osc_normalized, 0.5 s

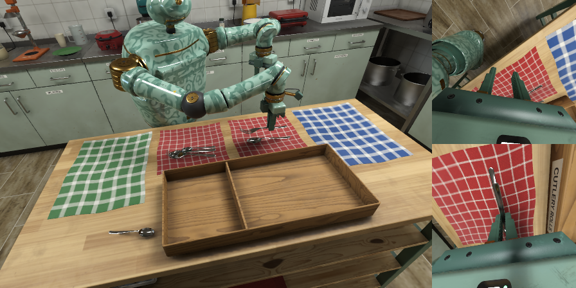R 586 20 82, -1 0 -100, 75 -66 -1, 8. L 430 209 160, 0 0 -100, 100 -3 0, 34. Base. Camera 896 -669 606, -51 58 -63, 78 62 -6

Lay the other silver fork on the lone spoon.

[0.056, 0.174, -0.183, 0.003, 0.000, -0.013, 1.00, 0.000, 0.000, 0.000, 0.000, 0.000, 0.000, 0.37, 0.000, 0.000, 0.000]
